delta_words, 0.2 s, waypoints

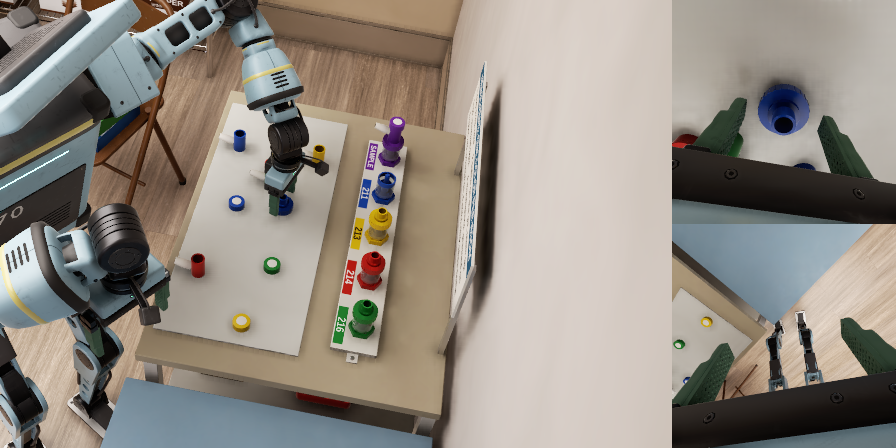R -189 1109 710, 0 100 0, -68 0 -73, 110. L 41 1497 1331, 0 100 0, -43 0 -90, 74. Base. Camera 1534, 9 76 64, 99 -11 0

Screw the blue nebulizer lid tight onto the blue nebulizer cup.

R right 0 L down 17 tipaway 0 B500500500
